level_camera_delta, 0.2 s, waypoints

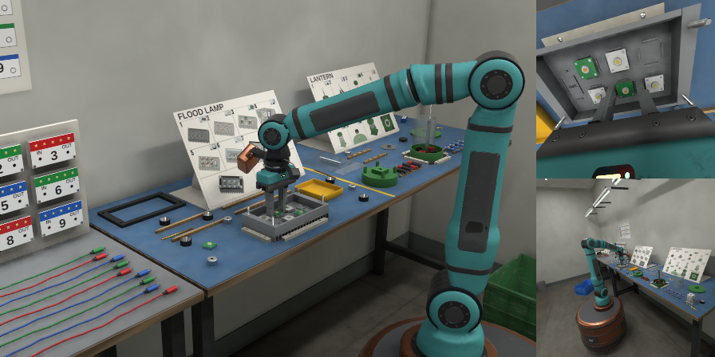R 26 693 1568, 0 100 0, -69 0 -72, 36. Base. Camera 730, 0 36 93, 100 -1 0

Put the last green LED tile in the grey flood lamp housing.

R494465494501499500500
